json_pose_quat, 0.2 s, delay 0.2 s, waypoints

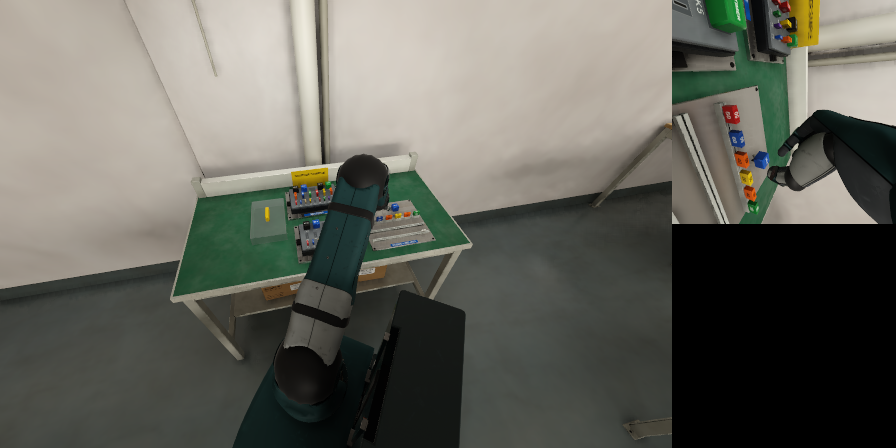R 71 -711 912, -48 -46 -74, 70 -72 -1, 10, tips 15 29 124, 15 64 125, 7 44 75. Base. Head -68 46. Camera -28 99 1618, 26 -64 -72, -93 -38 0
{"arm": {"position": [0.071, -0.711, 0.912], "rotation": [0.132, 0.865, 0.352, -0.333], "gripper": 0.010, "thumb": [0.015, 0.029, 0.124], "index": [0.015, 0.064, 0.125], "middle": [0.007, 0.044, 0.075]}, "base": [0.000, 0.000, 0.000], "head": [-1.184, 0.804]}

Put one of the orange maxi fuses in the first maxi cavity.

{"arm": {"rotation": [0.132, 0.865, 0.351, -0.333], "thumb": [0.015, 0.030, 0.124], "index": [0.015, 0.065, 0.125], "middle": [0.007, 0.044, 0.074]}, "base": [0.068, -0.004, -0.110], "head": [-1.182, 0.804]}
